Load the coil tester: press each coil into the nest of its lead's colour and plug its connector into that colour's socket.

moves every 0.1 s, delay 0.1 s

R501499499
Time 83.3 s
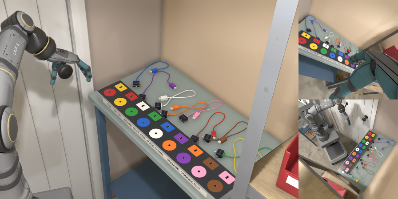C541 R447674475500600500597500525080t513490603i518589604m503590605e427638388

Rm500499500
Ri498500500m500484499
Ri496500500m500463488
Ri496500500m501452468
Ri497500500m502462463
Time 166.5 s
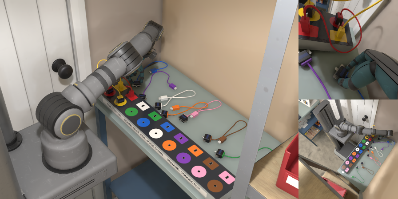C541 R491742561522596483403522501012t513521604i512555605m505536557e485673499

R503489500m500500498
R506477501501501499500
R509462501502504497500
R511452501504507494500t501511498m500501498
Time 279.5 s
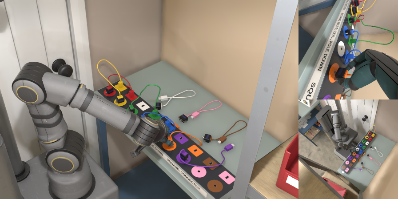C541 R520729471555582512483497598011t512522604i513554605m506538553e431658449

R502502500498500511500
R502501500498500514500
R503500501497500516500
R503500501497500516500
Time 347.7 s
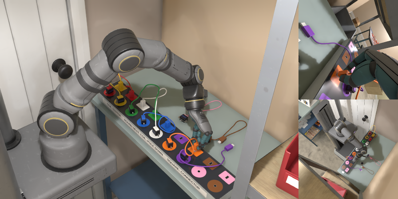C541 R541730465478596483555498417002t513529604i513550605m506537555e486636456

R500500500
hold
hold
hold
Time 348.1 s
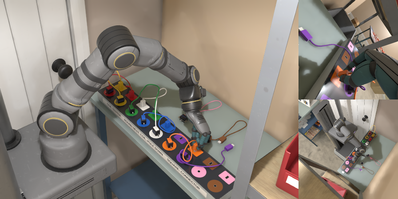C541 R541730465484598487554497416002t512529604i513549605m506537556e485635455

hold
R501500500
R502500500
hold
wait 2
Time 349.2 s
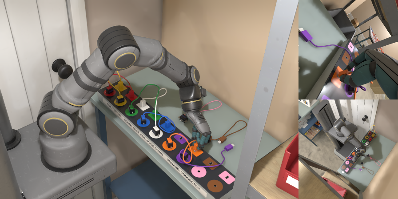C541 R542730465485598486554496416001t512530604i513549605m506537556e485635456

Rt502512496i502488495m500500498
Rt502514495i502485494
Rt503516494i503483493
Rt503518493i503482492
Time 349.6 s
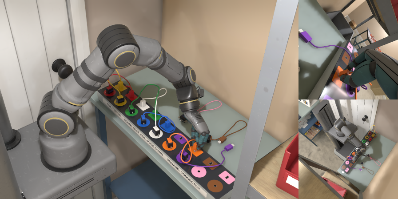C541 R541731466489598484553492416000t512530604i513549605m506538553e485635457

Rt504520492i504480491
hold
Rt503519492
hold
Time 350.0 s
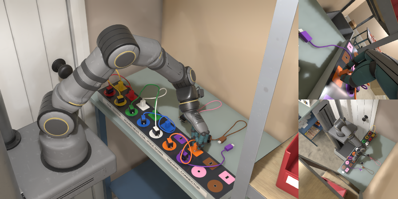C541 R541731466489598484553492416000t511531604i515548605m506537553e485635457

R499503499501501499500
R498505499503502497500
R498506499504503496500
hold
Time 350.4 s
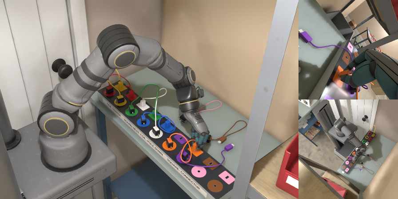C541 R541731466490598485552492415000t510531604i513548605m506537553e484635457

hold
hold
hold
R500505500501501502500
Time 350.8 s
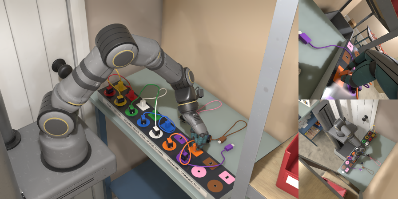C541 R541732466493599488551493414000t510531603i513549605m506537553e484634456

R500507500501502504500
R501508500501502505500
R500508500501501504500
hold
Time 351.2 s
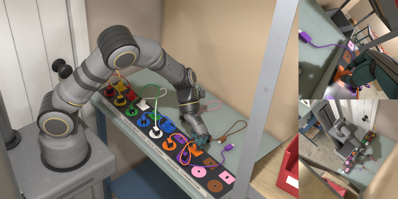C541 R541732466490599488549495413000t510531603i513549605m506537553e485635456

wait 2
R500503500t504516494i503483493m500500501
R500502500500500500500t503504498i501495497m500499504
R500501500t503491501i500508500m499499508
R501500500t503486501i500513500m499500506
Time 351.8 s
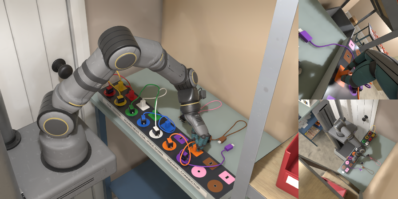C541 R541733466489599489549496413000t510531603i513549605m506537554e485635456

Rt502485501i499514501m499500504
Rt500490501i499509501m500500503
Rt500496500i499503500m500500504
Rm500501506
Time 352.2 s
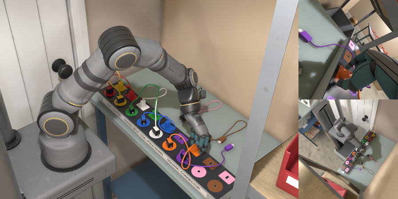C541 R541733466489599489549496413020t513517604i513563605m505536559e485635456

Rt500501500i500499500m500501505
Rm500501504
hold
hold
R502492501m500500501
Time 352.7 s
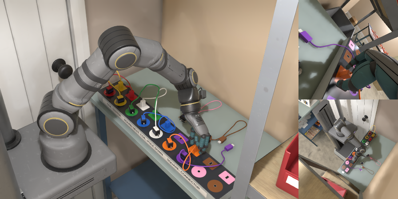C541 R541732466489599489549496413020t513516605i513563605m505537565e485635456

R504480502
R509468505501497500500m501500500
R513462509502492501500m500500499
R515466510503486501500m500500498
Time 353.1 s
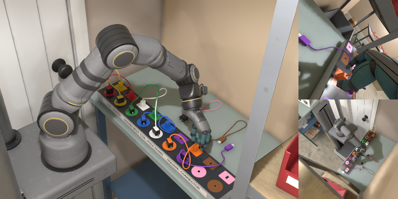C541 R543727467489599489550496413020t513516605i513562605m505537565e483634455

R514475509504481502500m500500498
R512483507504478501500m500500498
R510488505504476501500
R508491505503476499500
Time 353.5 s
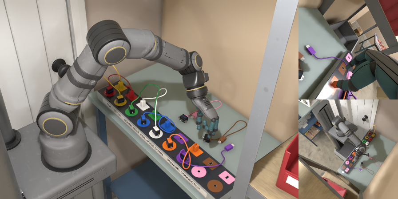C541 R547718470489599491565500424020t513516605i513562605m506537563e478630454

R507492504503476497500
R508493505502476496500
R508493505502476495500
R509494505501476495500
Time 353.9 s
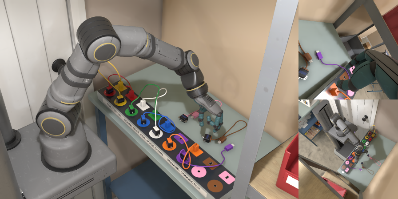C541 R550715471494599492584501445020t513516605i513562605m505537562e473627452

R508494504501476495500
R509494504501476495500
R509494504500476494500
R509495505500476494500
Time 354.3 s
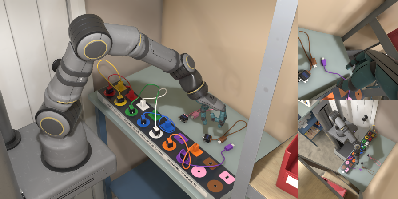C541 R553713473502600492595496470020t513516605i513562605m505537562e468625450

R509495505500476494500
R509495504499476495500
R510495504499476495500
R510496504499476495500
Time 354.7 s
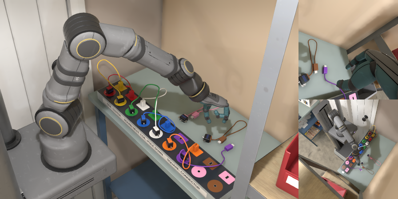C541 R556711474510599493599490498020t513516605i513562605m505537562e466624449

R510497504499476494500
R510497504499476494500
R510497504498476494500
R510499503498478495500e509505484
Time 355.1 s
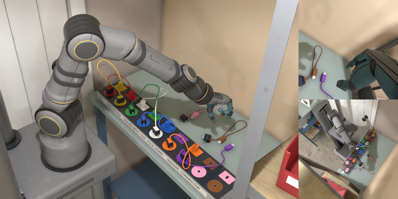C541 R560710476518598496595483525020t513516605i513562605m505537562e466624448

R509500502498480495500e511508474
R509499502499482495500e511509471
R510498502499481495500e511509477
R510499502498479494500e512509484
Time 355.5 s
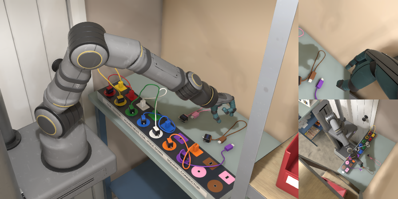C541 R563710477525597498585479548020t513516605i513562605m505537562e469626441

R510502502498478494500
R510505501497477494500
R510506500497477494500
R509508500497476495500
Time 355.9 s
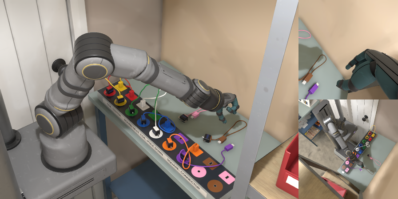C541 R566710478531595503570475567020t513516605i513562605m505537562e473629436

R507509499497476495500
R506511499497476495500
R505511498497476495500
R503512498496476495500
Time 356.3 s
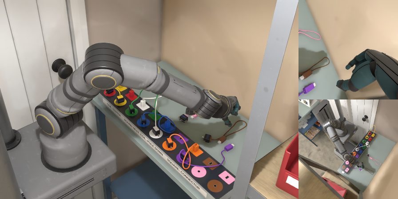C541 R569713478535593509547474585020t513516605i513562605m505537562e479633433

R502512497496476495500
R501512497496477495500
R501512497496477496500
R501512497495477496500
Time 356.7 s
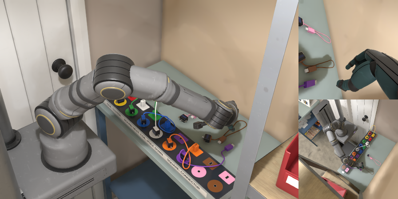C541 R570717477537592515520476595020t513516605i513562605m505537562e485639430

R500512497495476496500
R500512497495476495500
R500512497495476495500
R500512497495477495500
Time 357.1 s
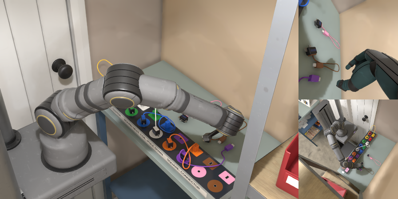C541 R570721476537591520493481598020t513516605i513562605m505537562e490645430

R500512498494477495500
R499513498493477495500
R499515497493478494500
R498518497493478494500
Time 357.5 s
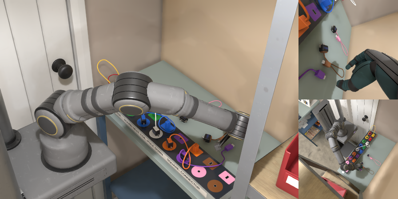C541 R570725475537590524466489593020t513516605i513562605m505537562e495651431

R498522497494482495500
R499526497496488496500
R499521498498493498500
R499513499
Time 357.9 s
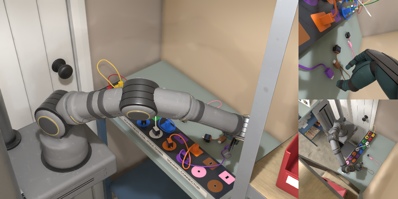C541 R569732474537589526446498584020t513516605i513562605m505537562e499656432

R500505500499499500500
R500501500
hold
hold
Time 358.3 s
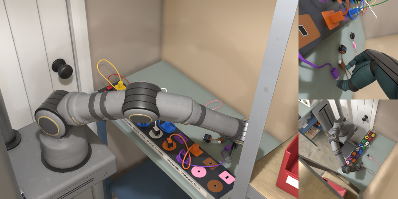C541 R569735474536589526444499583020t513516605i513562605m505537562e500658432

hold
hold
hold
R500499501
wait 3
R499504501501501500500t500502500i500498500
R499508502
R499513503501502500500t501509498i501491498m500500499
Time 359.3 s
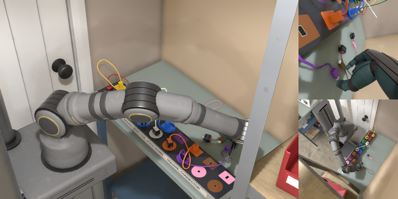C541 R569735474537589526444499583020t513517605i513562605m505537562e500658432

R499516503502502499500t500501500i500499500m499500500
R499517502t501508498i501492498m500500499
R499515501t500499501i500501501m500500501
R500510501t500505499i500495499m500500499
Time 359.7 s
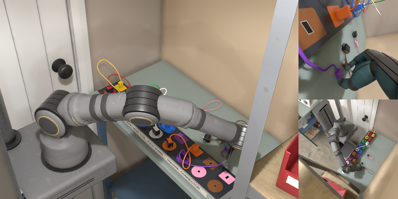C541 R569740475538589527446497584013t513521604i513557605m505537562e500660431

R500507501t499497501i499503501m500500501
hold
hold
hold
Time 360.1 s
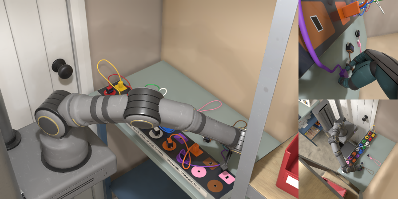C541 R569743475538588527446497584011t513523604i513557605m505536562e501662431

hold
Rt500504500i500495500
hold
hold
Rt501504500i501495500
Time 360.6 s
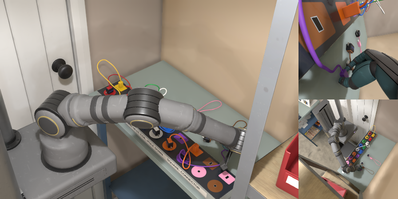C541 R569743475538588527446497584008t512525604i513554605m505537563e501662431

Rt501504500i500495500
Rt501504500
Rt501502499i500497499
Rt501506498i501494498m500500498
Rt502510497i502490496m500500497
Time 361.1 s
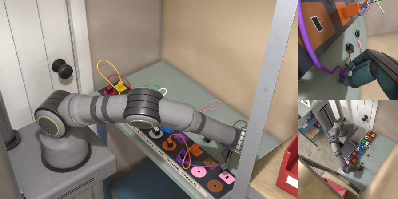C541 R569743475538588527446497584005t512526605i513551606m505537563e501662431

Rt502507498i501494498
Rt501504499i500497499m500500497
Rm500500497
hold
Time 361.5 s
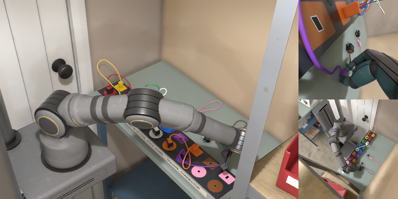C541 R569743475538588527446497584004t512527604i513551605m505537560e501662431

Rm500500498
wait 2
R508492504500501501500
R516484508500502502500
R521472512500505505500
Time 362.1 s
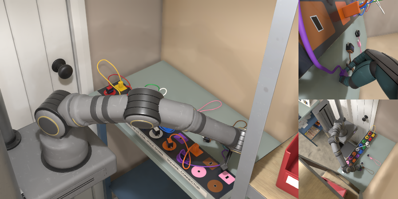C541 R569743476538588527446497584005t512527604i513551605m505537557e501662431

R520464513501509509500
R514461511502513512500
R507463508503516514500
R500466505503517515500
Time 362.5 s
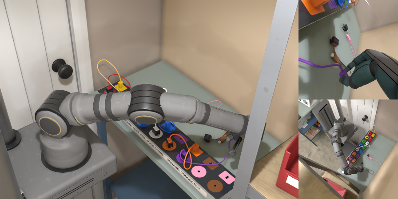C541 R575733479532591525454492588005t512527604i513551605m505537557e503662436

R495468503502517516500
R491471502502517516500
R487473501502517516500
R484474500503518516500i501496499
